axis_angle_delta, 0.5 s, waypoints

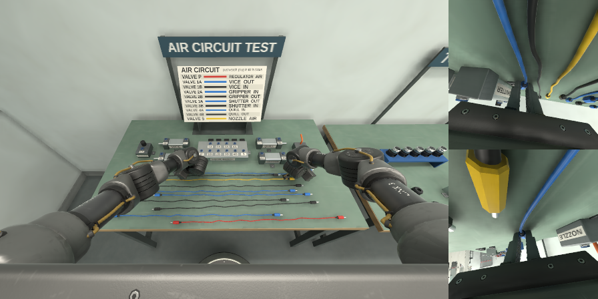R 584 -462 15, 33 -70 -64, 91 42 0, 12. L 587 265 15, 27 72 -64, -94 35 0, 12. Base. Head 0 52. Camera 125 0 777, 62 0 -78, 0 -100 0

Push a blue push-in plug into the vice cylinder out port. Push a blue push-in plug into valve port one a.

right position: 2.3 3.9 6.3; rotation: 0.88 -0.44 -0.17 15.3; gripper: 0.0
left position: 3.5 1.0 6.3; rotation: -0.74 -0.59 0.34 13.1; gripper: 0.0
base: 0.0 0.0 0.0
